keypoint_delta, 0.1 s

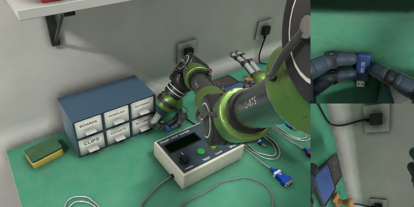R 273 508 860, -51 18 84, -9 -98 15, 126, tips 0 -75 146, 12 74 147, -12 74 147. L 39 655 754, -4 100 7, -88 -1 -47, 14, tips 0 16 129, 12 -15 130, -12 -15 131. Camera 655, 0 59 81, 100 0 0

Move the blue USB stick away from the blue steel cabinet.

R500500500t500500500i500500500m500500500 L501493498512500507488500494t500496499i500502499m500503499
